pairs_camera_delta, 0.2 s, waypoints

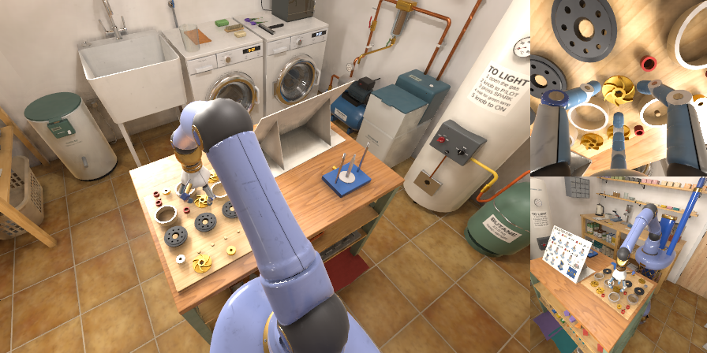R -220 70 893, -1 66 75, -79 -46 41, 60, tips 0 -38 147, 33 19 147, -33 19 147. Base. Head -29 49. Camera 754, 0 -66 -75

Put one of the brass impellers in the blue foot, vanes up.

position x=+0 y=+3 z=+3 grip=+1 thumb thumb_x=+0 thumb_y=+0 thumb_z=+0 index index_x=+0 index_y=+0 index_z=+0 middle middle_x=+0 middle_y=+0 middle_z=+0 | base forward=+0 left=+0 turn_left=+0.0
